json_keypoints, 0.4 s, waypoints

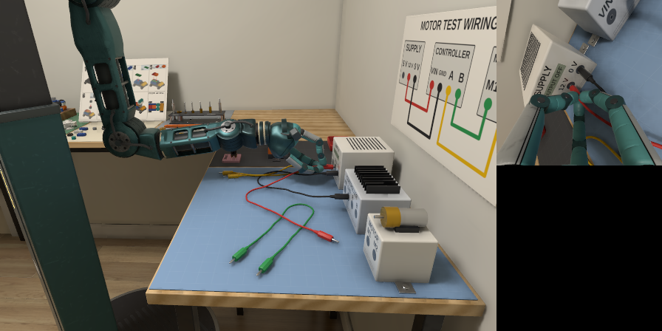R 432 -356 43, 54 -59 -60, -40 45 -80, 2, tips 0 -10 149, 8 5 151, -8 4 151. Base. Camera -211 -781 364, 63 68 -39, 72 -69 -3
{"arm": {"points": [367.9, -285.1, 114.7, 436.9, -361.1, 51.5, 428.0, -351.1, 33.7], "thumb": [0.0, -9.9, 149.5], "index": [8.2, 4.7, 150.6], "middle": [-7.8, 4.5, 151.0]}, "base": [0.0, 0.0, 0.000]}

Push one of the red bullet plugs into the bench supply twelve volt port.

{"arm": {"points": [377.2, -294.4, 118.3, 451.9, -376.6, 66.3, 431.5, -354.0, 25.9], "thumb": [0.0, 13.7, 133.8], "index": [-23.8, -14.3, 121.6], "middle": [25.3, -14.5, 121.1]}}
